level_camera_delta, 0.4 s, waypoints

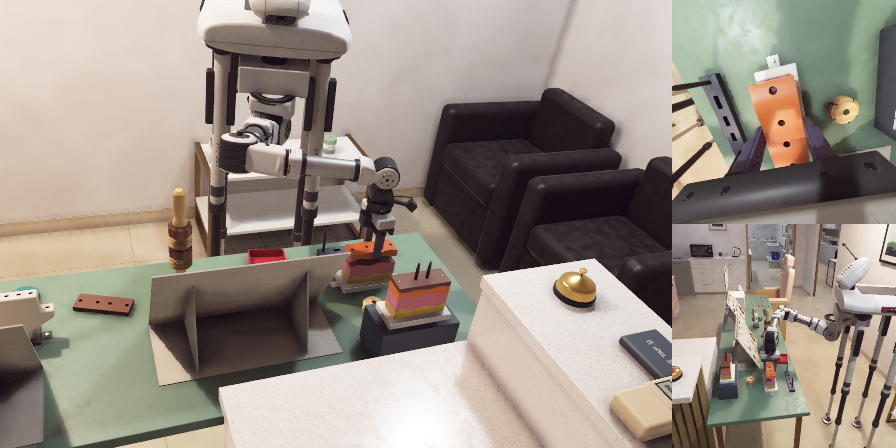R 210 947 1352, 1 100 0, 36 0 -93, 50. Base. Camera 1061, 7 55 83, 99 -12 0

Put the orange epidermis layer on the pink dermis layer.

R500511500500500500490 B501499500
